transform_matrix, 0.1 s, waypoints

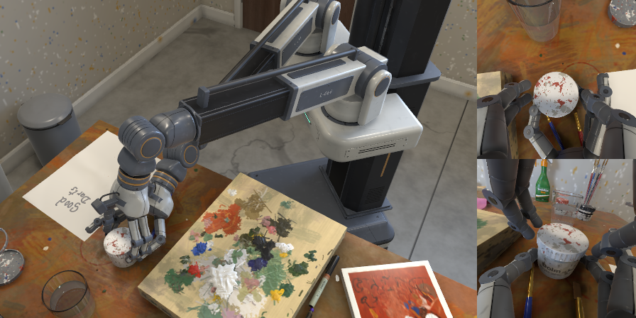R 699 489 24, 63 73 -27, 78 -59 21, 79, tips 0 -35 144, 12 84 141, -12 38 150. L 705 489 55, 35 22 -91, 52 -86 -1, 77, tips 0 48 145, 12 -46 146, -12 -47 146. Camera 586 1023 836, -16 -65 -74, -97 25 -1
right matrix: 0.002 0.778 0.628 0.699 0.342 -0.591 0.731 0.489 0.940 0.213 -0.268 0.024; gripper: 0.079; thumb: 0.000 -0.035 0.144; index: 0.012 0.084 0.141; middle: -0.012 0.038 0.150
left matrix: 0.780 0.517 0.352 0.705 0.467 -0.856 0.221 0.489 0.416 -0.008 -0.909 0.055; gripper: 0.077; thumb: 0.000 0.048 0.145; index: 0.012 -0.046 0.146; middle: -0.012 -0.047 0.146

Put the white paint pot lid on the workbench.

right matrix: 0.002 0.778 0.629 0.699 0.339 -0.592 0.731 0.488 0.941 0.212 -0.265 0.025; gripper: 0.065; thumb: 0.000 -0.021 0.141; index: 0.012 0.084 0.142; middle: -0.012 0.020 0.147
left matrix: 0.908 0.009 0.419 0.704 0.011 -1.000 -0.001 0.490 0.419 0.005 -0.908 0.056; thumb: 0.000 0.047 0.145
